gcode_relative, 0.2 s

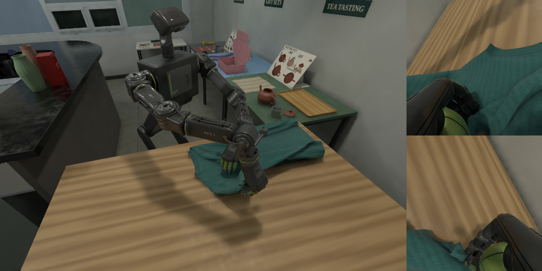R 674 -204 921, -34 2 -94, 94 -5 -34, 0, tips 15 38 125, 21 51 125, 5 50 126, -12 47 122, -28 49 110. L 511 -98 820, 0 4 -100, -13 99 4, 33, tips 15 -22 124, 21 -71 125, 4 -69 125, -12 -70 122, -28 -72 109. Base. Camera 841 -605 1488, -54 56 -63, 73 68 -3

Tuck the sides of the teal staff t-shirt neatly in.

T1 G91 G1 X0.0 Y0.0 Z0.0 A0.0 B0.0 C0.0 S0.5
T2 G91 G1 X0.1 Y2.6 Z-0.1 A0.0 B0.0 C0.0 S27.4
T2 M100 (thumb) -0.1 -1.1 0.1
T2 M100 (index) 0.0 2.6 0.0
T2 M100 (middle) 0.0 2.9 0.2
T2 M100 (ring) 0.0 5.2 0.0
T2 M100 (little) -0.1 4.4 0.0
